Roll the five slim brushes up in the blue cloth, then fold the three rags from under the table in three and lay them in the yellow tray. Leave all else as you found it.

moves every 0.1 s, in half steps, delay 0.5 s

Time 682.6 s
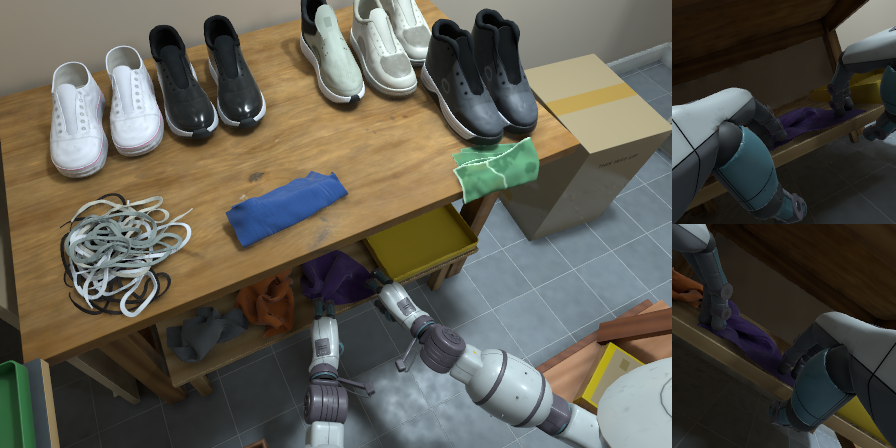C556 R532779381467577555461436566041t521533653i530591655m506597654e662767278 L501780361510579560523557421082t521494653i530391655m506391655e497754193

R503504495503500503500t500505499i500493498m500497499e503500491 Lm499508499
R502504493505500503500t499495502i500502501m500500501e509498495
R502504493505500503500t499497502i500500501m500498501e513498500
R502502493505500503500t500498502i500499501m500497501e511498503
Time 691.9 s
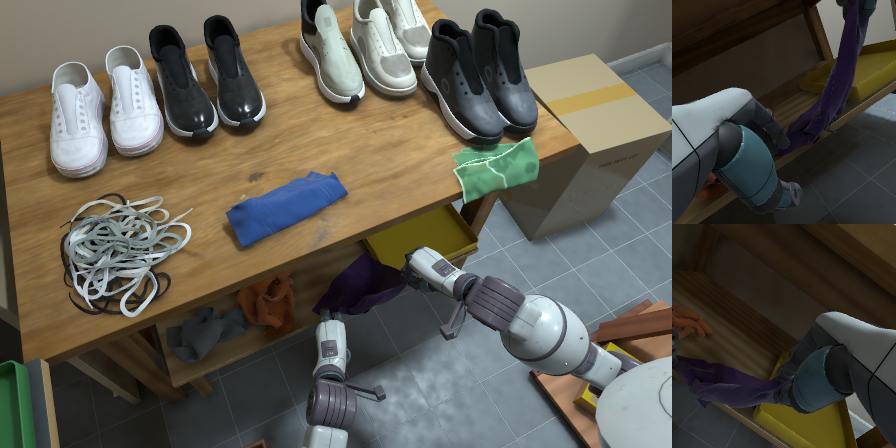C556 R548732369482595527448468579000t521550654i531565656m506564654e664755315 L505767346508592539517537409051t521478653i530406655m506407654e483745189

hold
hold
hold
hold
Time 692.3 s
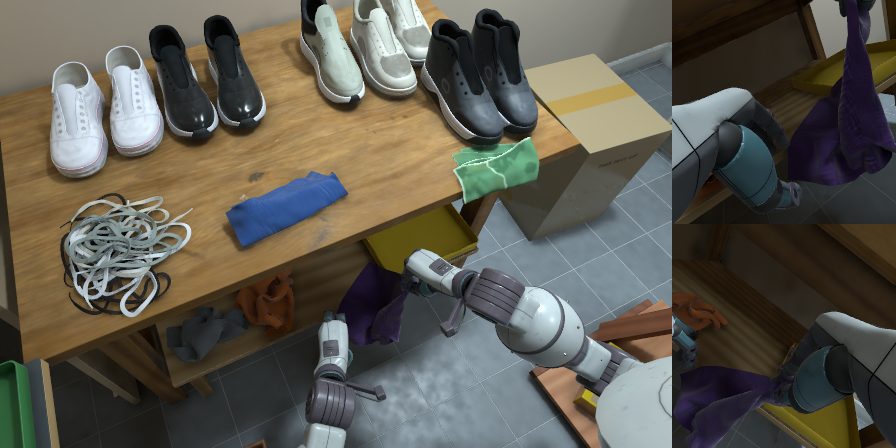C556 R548731365488598518445479581000t521550654i531565656m506564654e659754318 L507768346511593536516534407051t521478653i530406655m506407654e480743190

hold
hold
hold
hold
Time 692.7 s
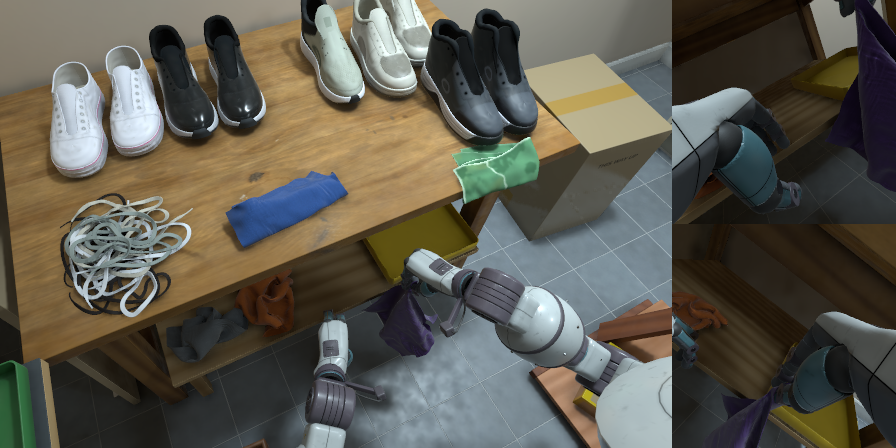C556 R548731365488598518445479581000t521550654i531565656m506564654e659754318 L507768346511593536516534407051t521478653i530406655m506407654e480743190

hold
hold
hold
hold
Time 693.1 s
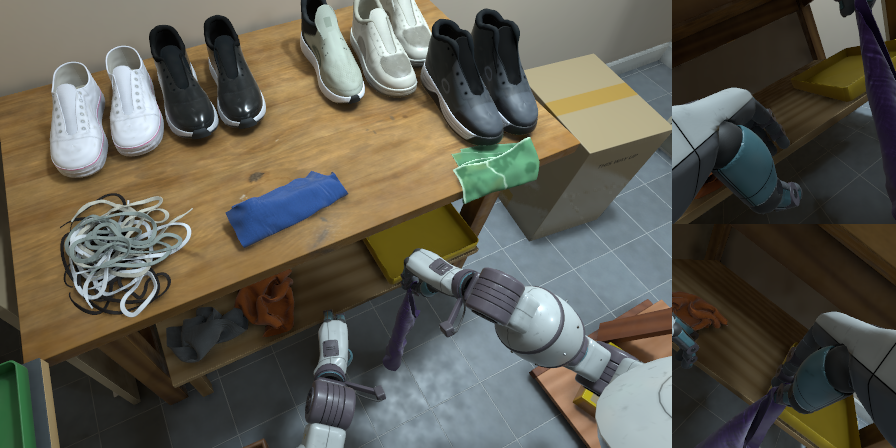C556 R548731365488598518445479581000t521550654i531565656m506564654e659754318 L507768346511593536516534407051t521478653i530406655m506407654e480743190

hold
hold
hold
hold
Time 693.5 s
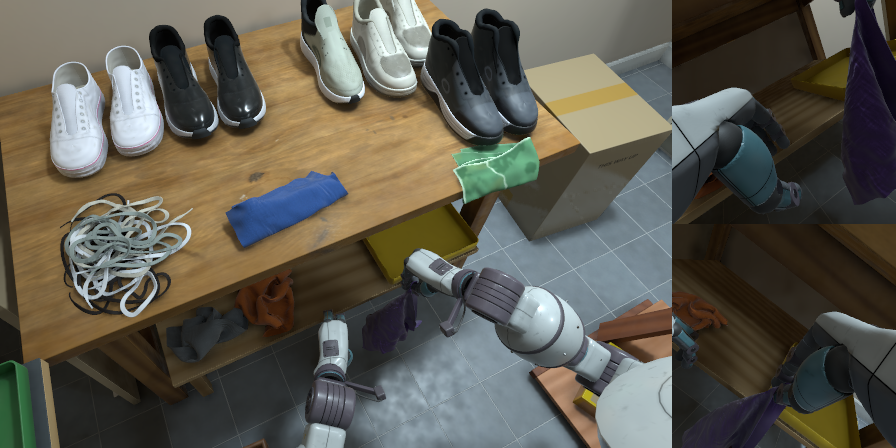C556 R548731365488598518445479581000t521550654i531565656m506564654e659754318 L507768346511593536516534407051t521478653i530406655m506407654e480743190

hold
hold
hold
hold
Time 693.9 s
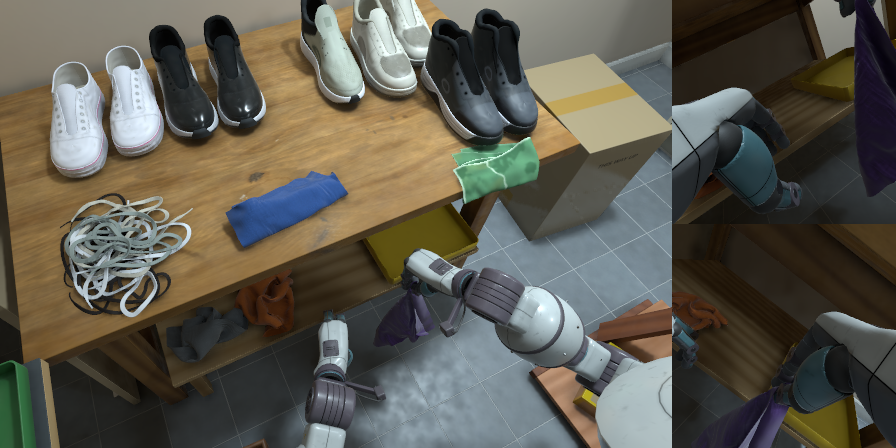C556 R548731365488598518445479581000t521550654i531565656m506564654e659754318 L507768346511593536516534407051t521478653i530406655m506407654e480743190

hold
hold
hold
hold
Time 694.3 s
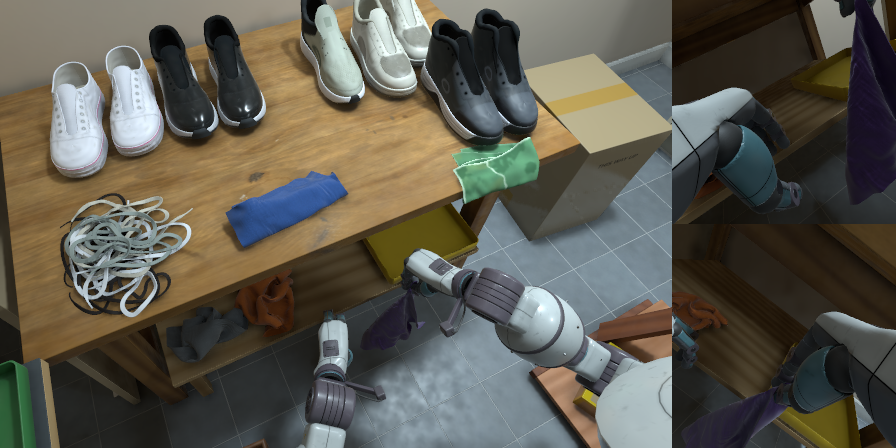C556 R548731365488598518445479581000t521550654i531565656m506564654e659754318 L507768346511593536516534407051t521478653i530406655m506407654e480743190

hold
hold
hold
hold
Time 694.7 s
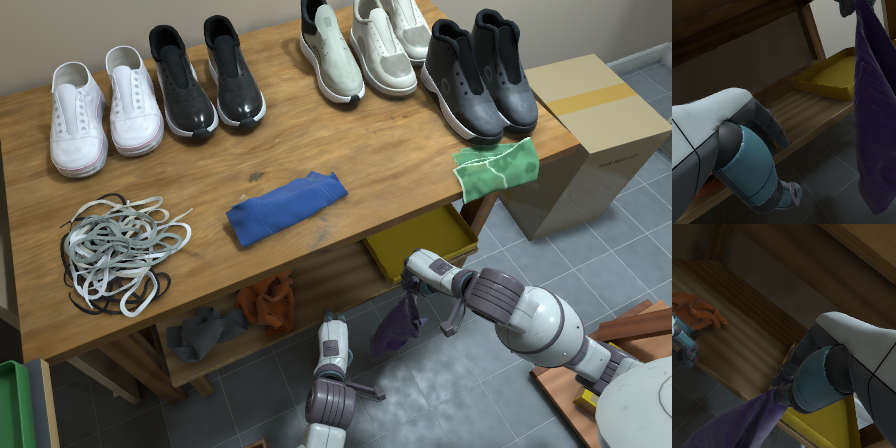C556 R548731365488598518445479581000t521550654i531565656m506564654e659754318 L507768346511593536516534407051t521478653i530406655m506407654e480743190

hold
hold
hold
hold
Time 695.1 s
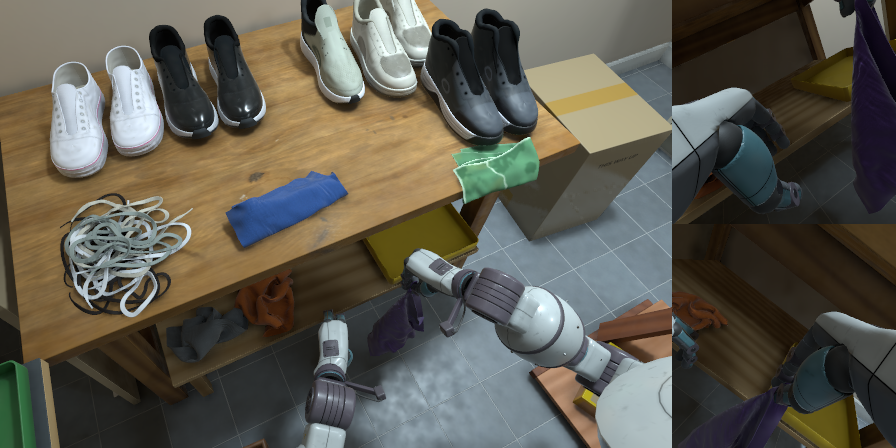C556 R548731365488598518445479581000t521550654i531565656m506564654e659754318 L507768346511593536516534407051t521478653i530406655m506407654e480743190

hold
hold
hold
hold
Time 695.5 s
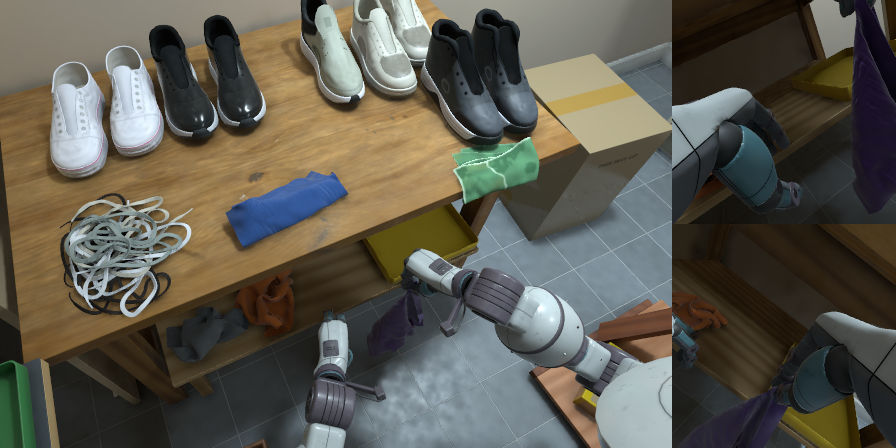C556 R548731365488598518445479581000t521550654i531565656m506564654e659754318 L507768346511593536516534407051t521478653i530406655m506407654e480743190

hold
hold
hold
hold
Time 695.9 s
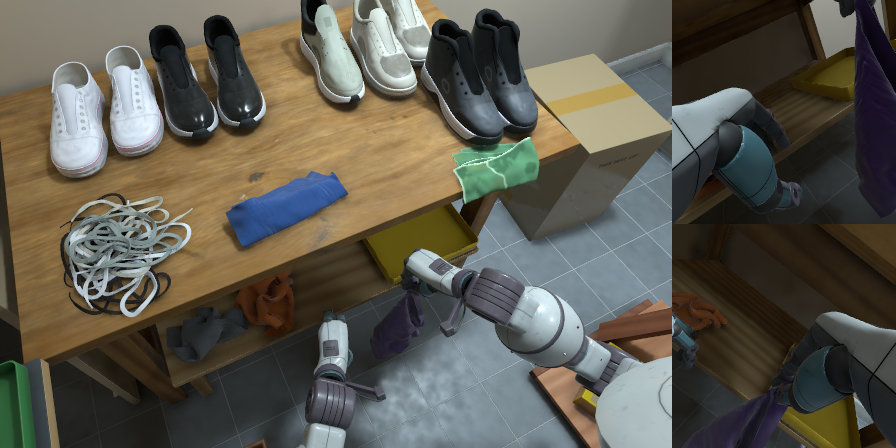C556 R548731365488598518445479581000t521550654i531565656m506564654e659754318 L507768346511593536516534407051t521478653i530406655m506407654e480743190

hold
hold
hold
hold
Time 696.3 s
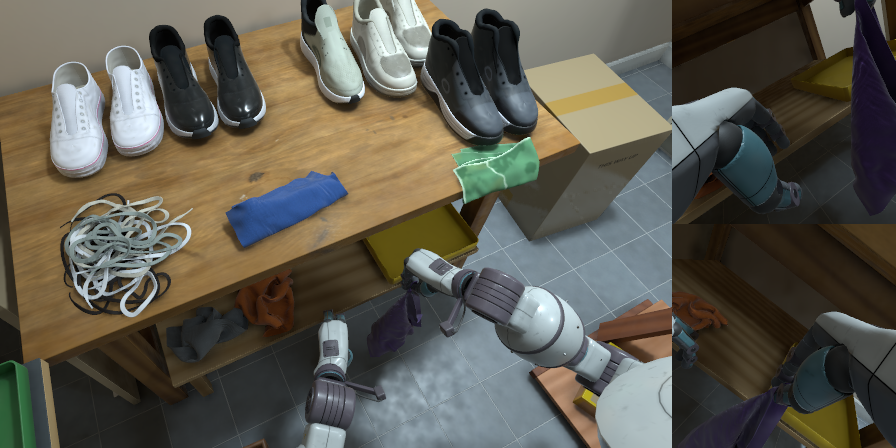C556 R548731365488598518445479581000t521550654i531565656m506564654e659754318 L507768346511593536516534407051t521478653i530406655m506407654e480743190

hold
hold
hold
hold
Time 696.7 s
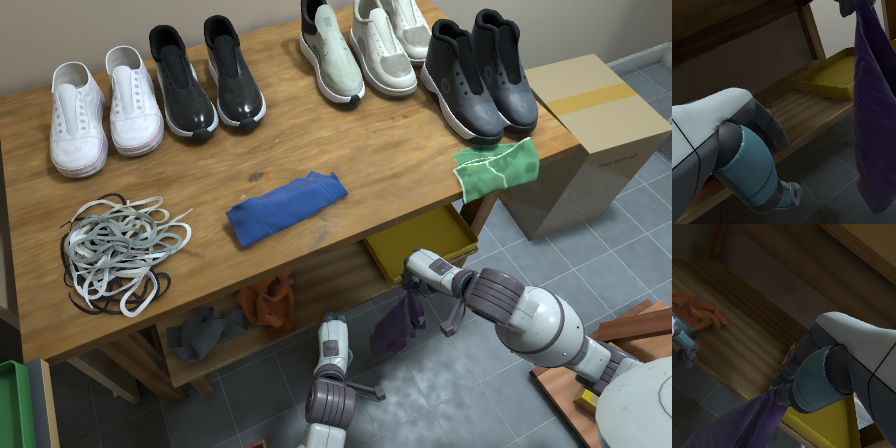C556 R548731365488598518445479581000t521550654i531565656m506564654e659754318 L507768346511593536516534407051t521478653i530406655m506407654e480743190

hold
hold
hold
hold
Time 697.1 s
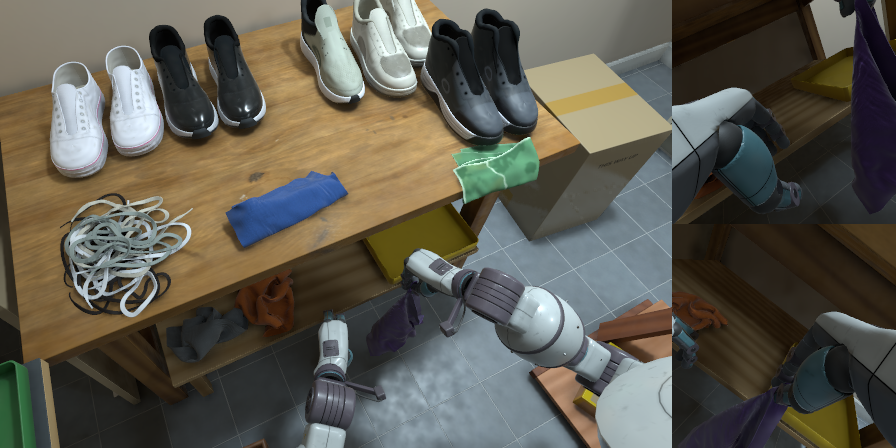C556 R548731365488598518445479581000t521550654i531565656m506564654e659754318 L507768346511593536516534407051t521478653i530406655m506407654e480743190

hold
hold
hold
hold
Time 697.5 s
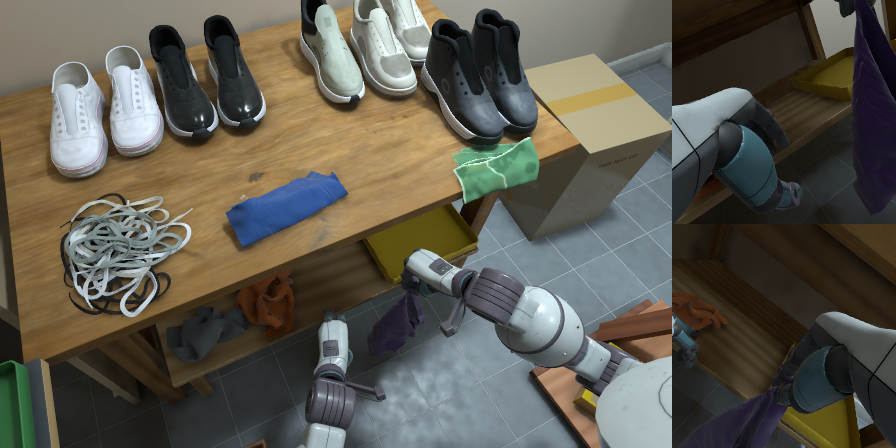C556 R548731365488598518445479581000t521550654i531565656m506564654e659754318 L507768346511593536516534407051t521478653i530406655m506407654e480743190

hold
hold
hold
hold
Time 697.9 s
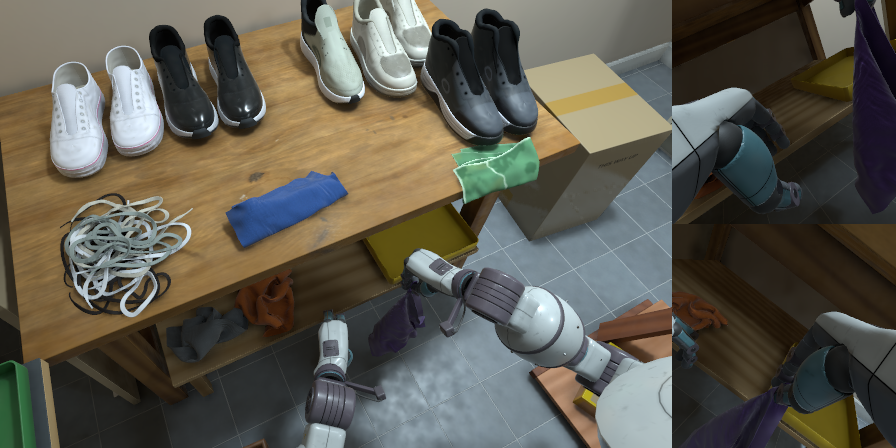C556 R548731365488598518445479581000t521550654i531565656m506564654e659754318 L507768346511593536516534407051t521478653i530406655m506407654e480743190

hold
hold
hold
hold
hold
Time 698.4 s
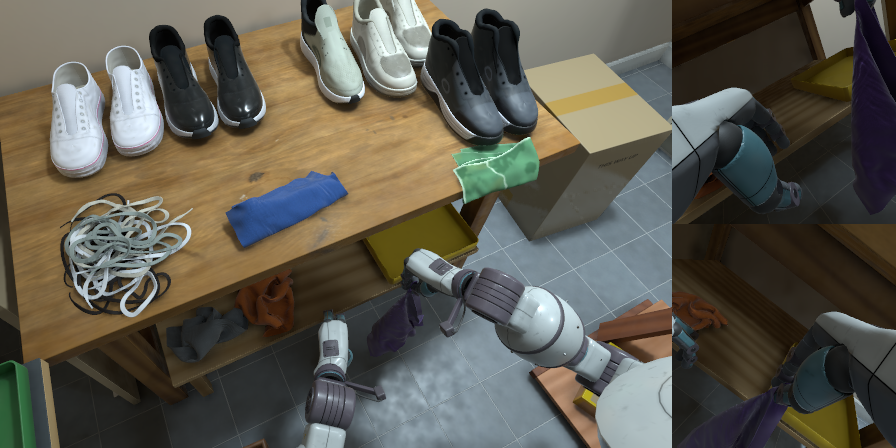C556 R548731365488598518445479581000t521550654i531565656m506564654e659754318 L507768346511593536516534407051t521478653i530406655m506407654e480743190

hold
hold
hold
hold
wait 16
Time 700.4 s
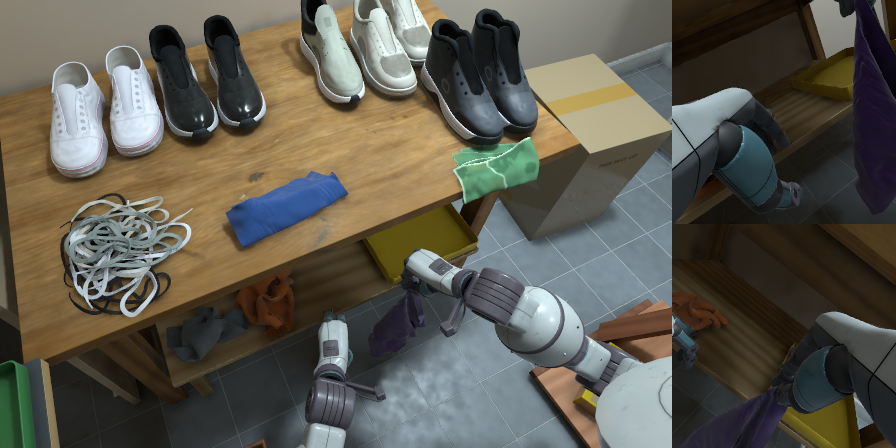C556 R548731365488598518445479581000t521550654i531565656m506564654e659754318 L507768346511593536516534407051t521478653i530406655m506407654e480743190

hold
hold
hold
hold
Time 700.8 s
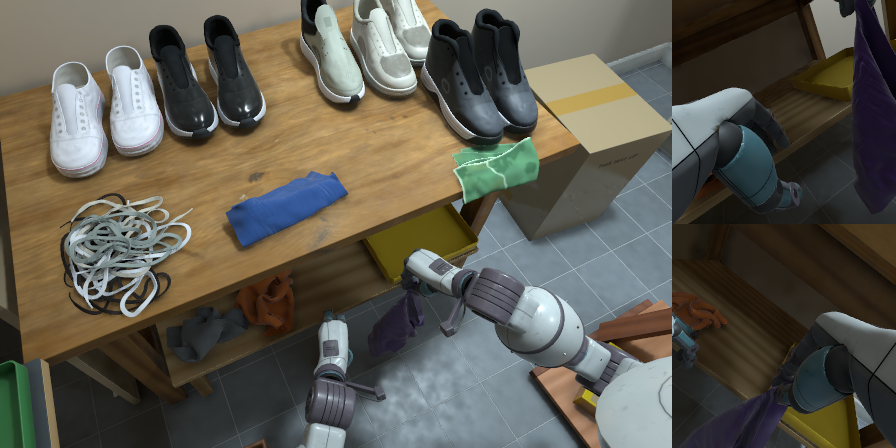C556 R548731365488598518445479581000t521550654i531565656m506564654e659754318 L507768346511593536516534407051t521478653i530406655m506407654e480743190

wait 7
Le490494503
Le470478505
Le450462507
Le444454508
Le445454510
Le447454512
Le450454515
Le453454516
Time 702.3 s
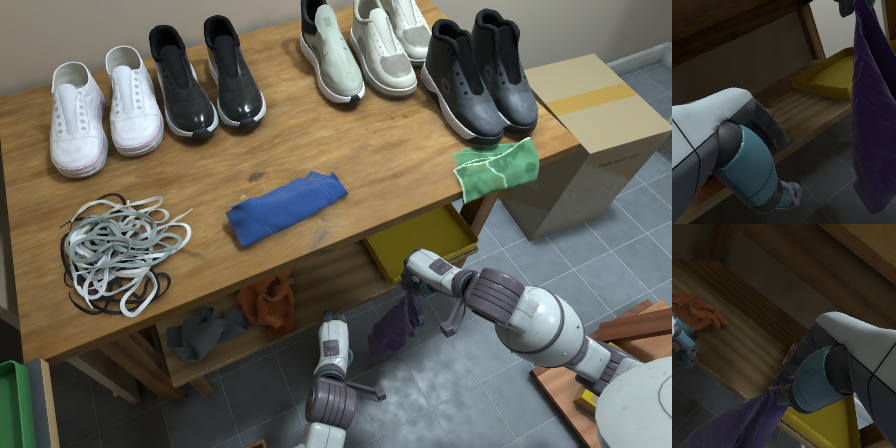C556 R548731365488598518445479581000t521550654i531565656m506564654e659754318 L507768346511593536516534407051t521478653i530406655m506407654e478742191

Le455456518
Le457456517
Le460456518
Le464458519
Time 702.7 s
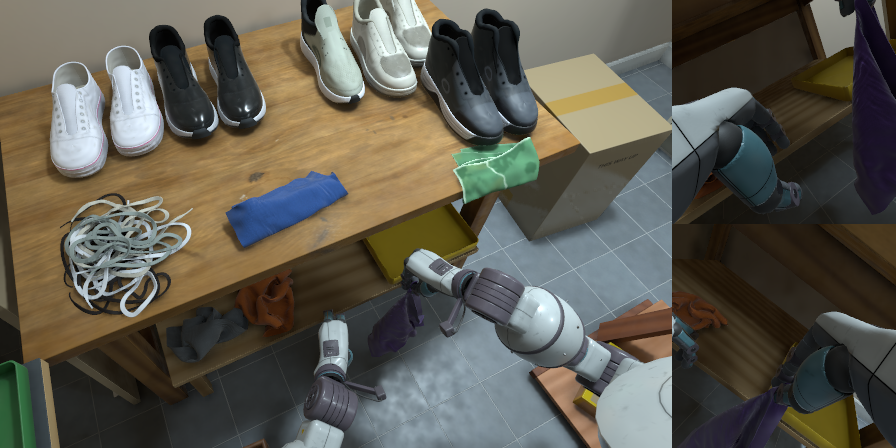C556 R548731365488598518445479581000t521550654i531565656m506564654e659754318 L507768346511593536516534407051t521478653i530406655m506407654e466732193

Le466460519
Le468458520
Le471460521
R499500498 L499500496499498498500t500497500i500503500m500503500e480472510
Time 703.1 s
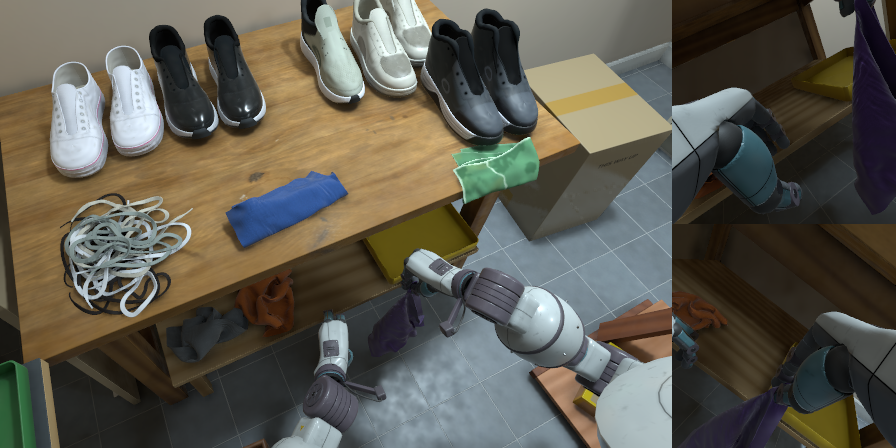C556 R548731365488598518445479581000t521550654i531565656m506564654e659754318 L507768346511593536516534407051t521478653i530406655m506407654e455721197

R495502497500502500500 L502502491503494497500i500502500m500501500e498494492
R493500496502506501500 L506502484509490495500t500499500i500501500e515514473
R490498495504508501500 L510504478514488492500t500499500i500501500m500500501
R488498493504510501500 L512506476518484490500t500494499i500505499m500502500
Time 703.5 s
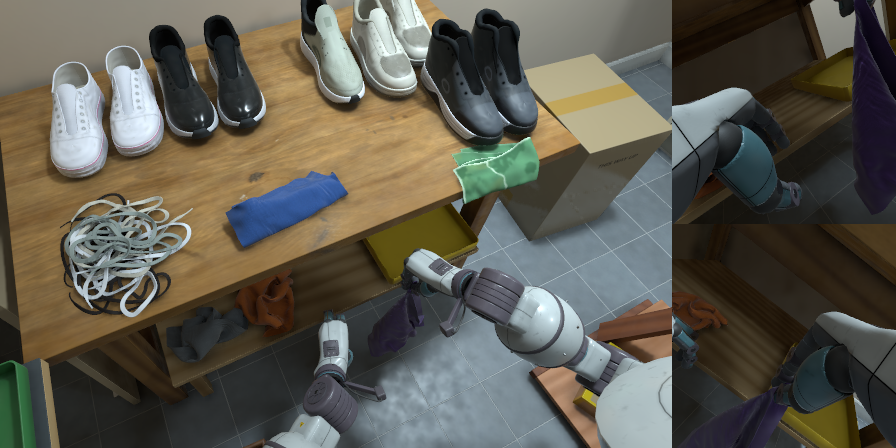C556 R548731365488598518445479581000t521550654i531565656m506564654e659754318 L507768346511592536516535408051t521478653i530406655m506407654e448712201

R488500493505510503500 L511504474519482492500t499500500i500501500m500501500
R488500493505510503500 L513504473519482492500t500501500m500501500
R488500495504510501500 L511504474520484490500t500502500
R486500494504510501500 L511506474520484490500
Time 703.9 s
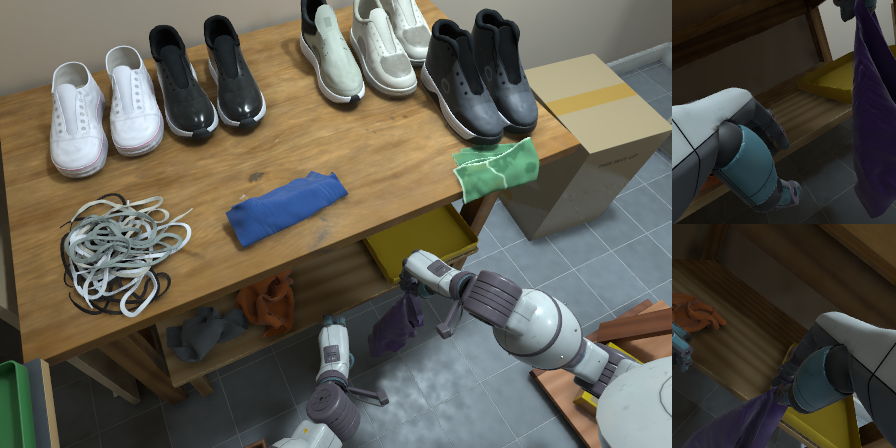C556 R547731364488597519448477582000t521550654i531565656m506564654e657755317 L508768343513590542523539411047t522475653i530408655m506408654e450714197

R488500493506510500500 L512506476519482492500e569548446
R488500493507510502500 L514506477519482492500e576548448
R488500493505510503500 L515506479518482490500e585550450
R488500493504510501500 L515506481518482490500e592552452
